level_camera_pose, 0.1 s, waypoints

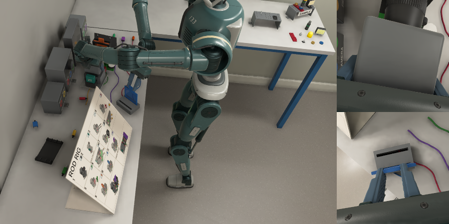R -61 1104 1045, -27 91 -32, -77 0 64, 26. L -263 1124 1184, 10 89 45, 98 0 -21, 82. Base. Camera 1226, 8 77 63, 100 -10 0
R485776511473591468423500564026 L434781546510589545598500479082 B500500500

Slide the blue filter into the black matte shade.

R481765518472591468424500565014 L435784547510589545598500478069
